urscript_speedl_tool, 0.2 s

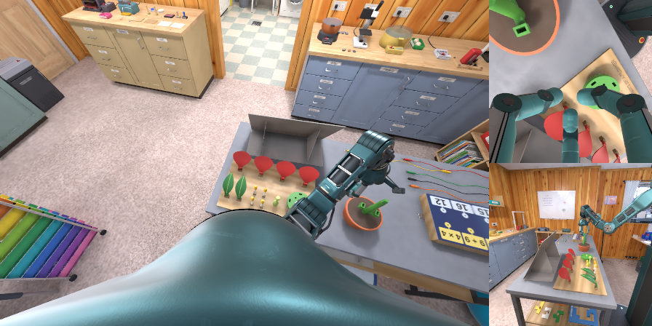R 387 604 265, -10 99 -11, -99 -11 -9, 19, tips 0 -19 151, 15 9 150, -14 8 150. Base. Camera 819, 0 85 53, 100 0 0

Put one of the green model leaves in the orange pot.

speedl(in_tool([-0.104, 0.193, 0.077, -0.35, 0.14, -0.61]), a=5)
rq_move(204)
set_thumb([0.000, 0.000, 0.000])
set_index([0.000, 0.000, 0.000])
set_middle([0.000, 0.000, 0.000])
set_base([0.000, 0.000, 0.00])
